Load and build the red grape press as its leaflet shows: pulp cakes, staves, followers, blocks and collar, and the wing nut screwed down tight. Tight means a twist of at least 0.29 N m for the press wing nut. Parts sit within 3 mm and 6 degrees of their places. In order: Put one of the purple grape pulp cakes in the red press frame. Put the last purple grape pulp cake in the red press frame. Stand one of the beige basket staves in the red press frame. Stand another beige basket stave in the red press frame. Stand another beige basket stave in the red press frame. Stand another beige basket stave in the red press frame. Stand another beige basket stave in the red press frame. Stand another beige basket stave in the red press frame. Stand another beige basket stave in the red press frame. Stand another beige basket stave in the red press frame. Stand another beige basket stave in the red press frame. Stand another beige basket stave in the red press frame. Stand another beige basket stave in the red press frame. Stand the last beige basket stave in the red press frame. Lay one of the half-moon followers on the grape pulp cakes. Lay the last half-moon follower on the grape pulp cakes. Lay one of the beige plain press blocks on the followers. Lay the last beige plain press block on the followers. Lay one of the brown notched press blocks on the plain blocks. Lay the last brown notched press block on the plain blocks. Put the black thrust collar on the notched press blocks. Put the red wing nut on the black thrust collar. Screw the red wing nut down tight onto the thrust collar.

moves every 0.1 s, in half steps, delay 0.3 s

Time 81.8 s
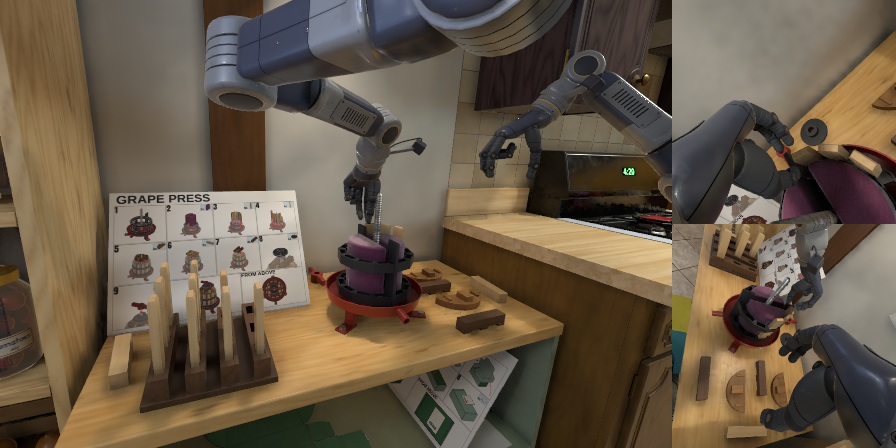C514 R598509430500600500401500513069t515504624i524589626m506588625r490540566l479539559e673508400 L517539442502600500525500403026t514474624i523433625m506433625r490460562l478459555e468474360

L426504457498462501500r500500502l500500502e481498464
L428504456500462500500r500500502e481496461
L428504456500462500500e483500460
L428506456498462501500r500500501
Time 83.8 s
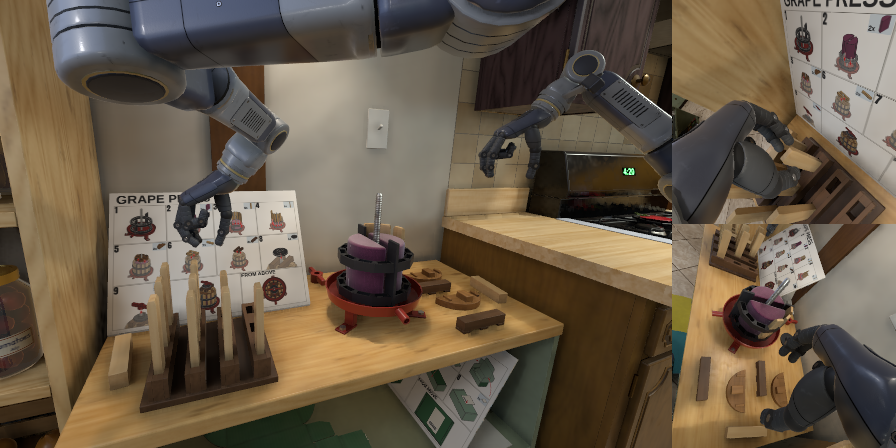C514 R597509430500600500401500513069t515504624i524589626m506588625r490540566l479539559e673508400 L437544396500600500599499514026t514474624i523433625m506433625r490460566l478461559e456478322

L462502476500480500500e500500503
L481498487501488502500
hold
L502498499
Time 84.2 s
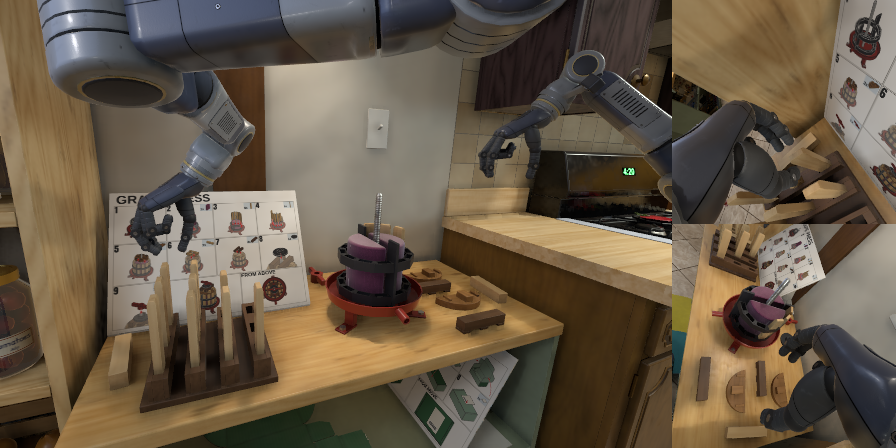C514 R597509429500600500401500513069t515504624i524589626m506588625r490540566l479539559e673508400 L424545388501600500594499535026t514474624i523433625m506433625r490460566l478461559e456479321

hold
L502502499
L503520497500502500500
L503538497
L502544499500502500500
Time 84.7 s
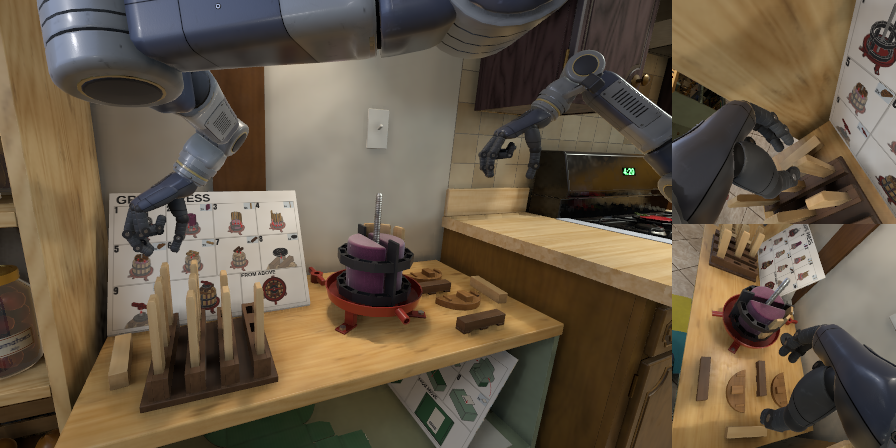C514 R597509430500600500401500513069t515504624i524589626m506588625r490540566l479539559e673508400 L423545388500600500593500537026t514474624i523433625m506433625r490460566l478461559e456479321

L503538500
L502522499
hold
hold
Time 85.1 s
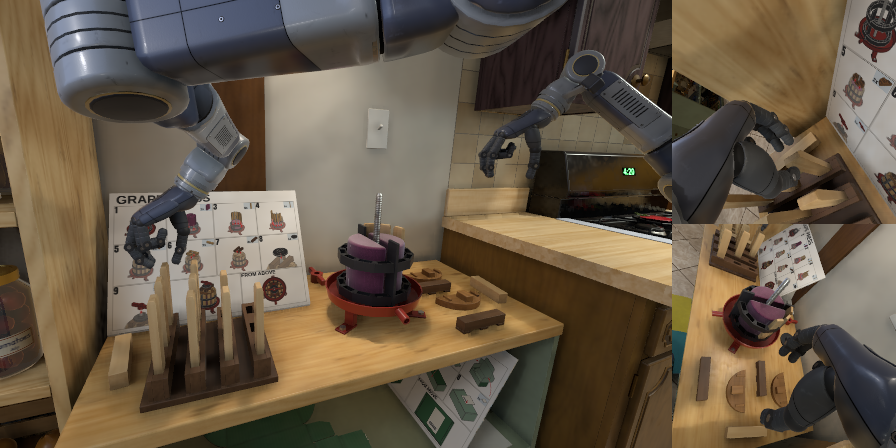C514 R597509429500600500401500513069t515504624i524589626m506588625r490540566l479539559e673508400 L424553388500600500593500536026t514474624i523433625m506433625r490460566l478461559e457484322

L503498497
Lt501496500i500503500m500503500
Lt501495500i500504500m500504500
Li500504500
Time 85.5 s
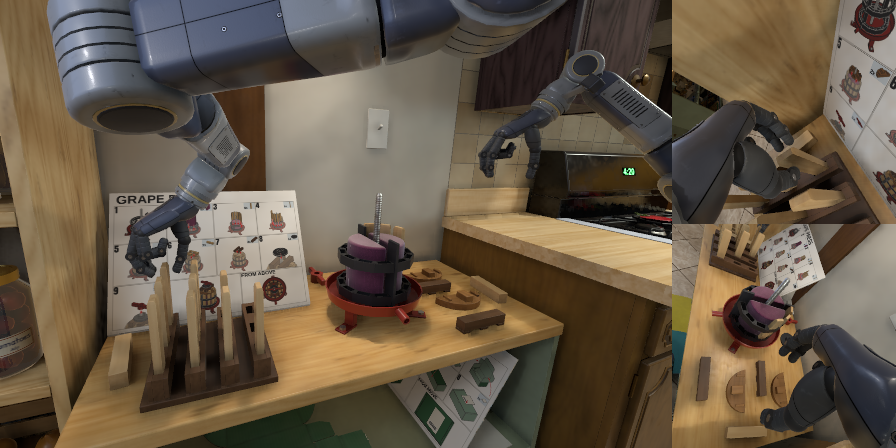C514 R597509429500600500401500513069t515504624i524589626m506588625r490540566l479539559e673508400 L424555388500600500593500536026t514474624i523433625m506433625r490460566l478461559e457484322

Lt500496500i500504500m501504500
Lt500497500i500504500m501504500
Lt500496500i500504500m500504500
Lt500496500i500505500m500505500
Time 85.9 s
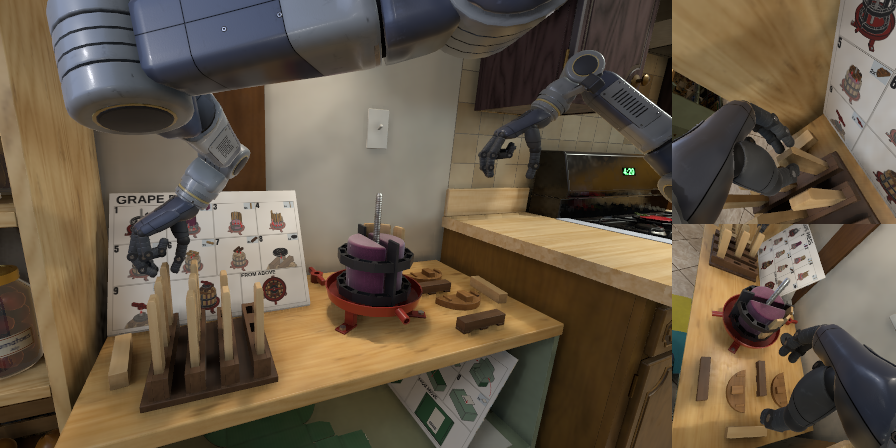C514 R597509430500600500401500513069t515504624i524589626m506588625r490540566l479539559e673508400 L424555388500600500593500536018t515470624i523437625m506437625r490460566l478461559e457484321

Lt500496500i500505500m500505500
Lt500501500i500505500m500502500
Lt500494498i500502499m500502499
Lt501486495i499504498m499504497r500500497l501499498
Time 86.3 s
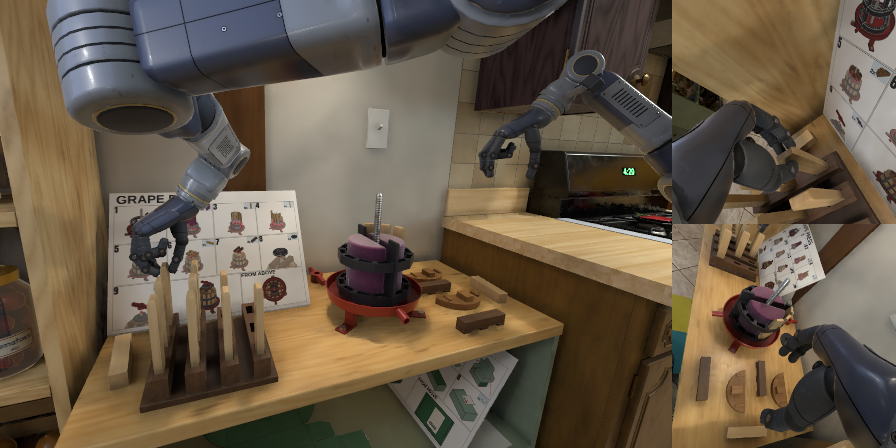C514 R597509430500600500401500513069t515504624i524589626m506588625r490540566l479539559e673508400 L424555388500600500593500536010t515466624i523441626m506441625r490460566l478461559e457484321

Lt502479492i499506496m499507496
L502494499t502481493r500500497l501499497
L502472499i498509497m500508497r500500497e496482501
L502446499t502483494l500500498e493470501
